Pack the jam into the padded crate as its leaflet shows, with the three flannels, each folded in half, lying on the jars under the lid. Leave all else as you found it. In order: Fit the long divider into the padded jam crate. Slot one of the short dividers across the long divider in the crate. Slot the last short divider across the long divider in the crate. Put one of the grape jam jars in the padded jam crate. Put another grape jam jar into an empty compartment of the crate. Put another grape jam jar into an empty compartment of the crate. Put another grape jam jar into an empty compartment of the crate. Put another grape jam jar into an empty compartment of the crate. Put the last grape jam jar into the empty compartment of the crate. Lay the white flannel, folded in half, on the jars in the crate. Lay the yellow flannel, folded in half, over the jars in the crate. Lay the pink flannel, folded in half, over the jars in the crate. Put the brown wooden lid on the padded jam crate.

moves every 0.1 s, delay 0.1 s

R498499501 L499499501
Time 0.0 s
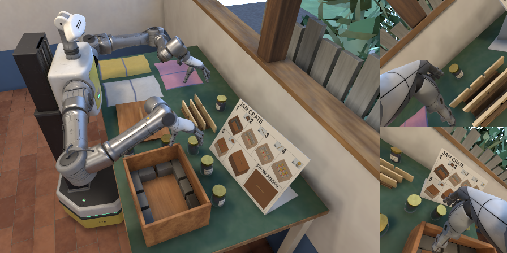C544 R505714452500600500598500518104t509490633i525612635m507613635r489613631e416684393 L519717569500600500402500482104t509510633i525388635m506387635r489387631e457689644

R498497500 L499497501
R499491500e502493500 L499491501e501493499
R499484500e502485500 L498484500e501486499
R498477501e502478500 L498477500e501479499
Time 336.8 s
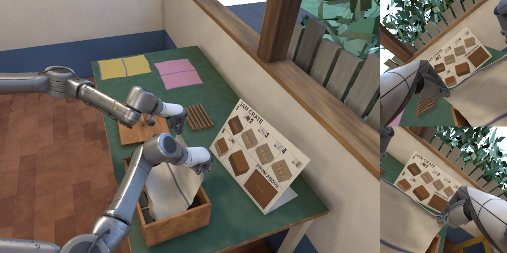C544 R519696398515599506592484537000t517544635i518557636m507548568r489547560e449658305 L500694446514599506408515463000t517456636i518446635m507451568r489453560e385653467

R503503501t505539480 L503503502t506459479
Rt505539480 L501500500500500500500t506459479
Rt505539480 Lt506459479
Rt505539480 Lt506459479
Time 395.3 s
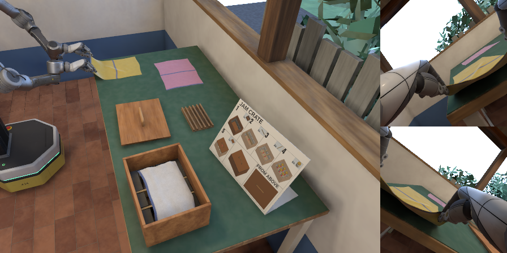C544 R356747637559577522573437527000t518547635i517561637m507548568r489547560e283701538 L338747686560577522427563474000t518451635i517439637m507451568r489454560e224698720

R510476504498500506500t505540479 L509477504498500506500t505462480
R509477503497500506500t505540479 L509477504498500506500t505462480
R508477503497500505500t505540479 L509476503498500506500t505462480e513487509
R506477503498501505500t505540479 L507476503498500506500t505462480e513486509
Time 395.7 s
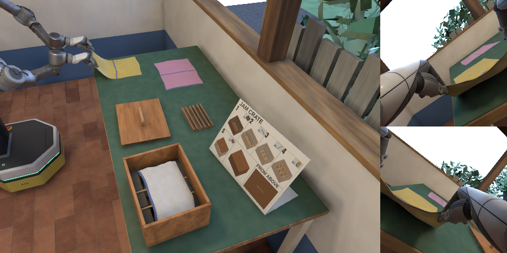C544 R361738638552583519578445529000t518547635i517561637m507548568r489547560e288697538 L342738688553583519422556472000t518451635i517438637m507451568r489454560e227695724

R505476502498501504500t505540479 L505476502498500504500t505462480e511488508
R503475502498500503500t505540479 L503476501499500503500t505462480
R502474501499500502500t505540479 L502475500499500503500t505462480
R502475501499500503500t505540479e513488500 L502475501499500503500t505462480
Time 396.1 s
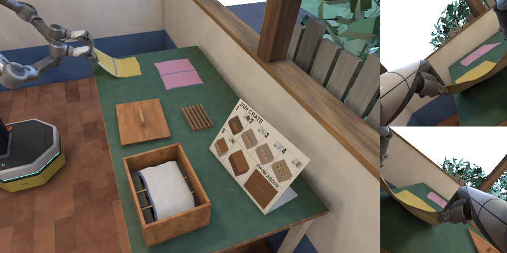C544 R363728639547587517581450530000t518547635i517560637m507548568r489547560e293693538 L345728689547586517419551471000t518451635i517438637m507451568r489454560e231690728

R502476501499500503500t505540479e514487501 L502475501499500503500t505462480
R502475501499500503500t505540479e514488502 L502475501499500503500t505462480
R502476501499500503500t505540479e512489502 L502476500499499503500t505462480
R502475501499500502500t505540479e512488503 L502475501499499502500t505462480
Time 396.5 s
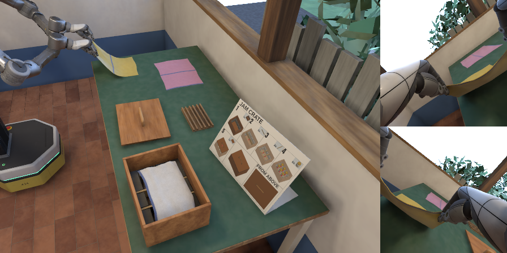C544 R364718639543589516583454530000t518547635i517560637m507548568r489547560e298689538 L346719689544589516416546470000t518451635i517438637m507451568r489454560e234685731

R502475501499500502500t505540479 L502475501499500503500t505462480
R501475501498500503500t505540479 L501475501499500503500t505462480
R501475501498500503500t505540479 L502475500499500503500t505462480e512486505
R502475501499500503500t505540479 L502475500500500503500t505462480e512485506
